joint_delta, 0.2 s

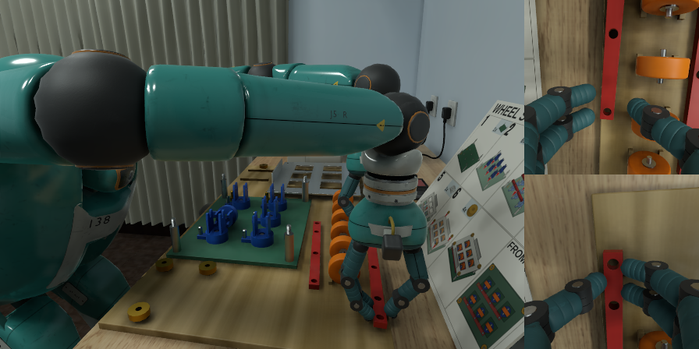R joints 119 48 -88 63 98 -84 -140, 651 -171 787, -1 -4 -100, -100 0 1, 11, tips 0 -13 145, 12 16 147, -12 15 147. L joints 123 30 -82 50 -78 83 -135, 651 1 821, 1 -13 -99, -100 0 -1, 26, tips 0 22 146, 12 -21 146, -12 -22 147. Torso joints 333. Base. Camera 594 -569 1083, -22 93 -29, 97 22 -4

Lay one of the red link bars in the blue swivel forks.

R525478487489482465516489t500509496i500491498m500492497 L486520513522507480498500t500500500i500500500m500499499 B500500500
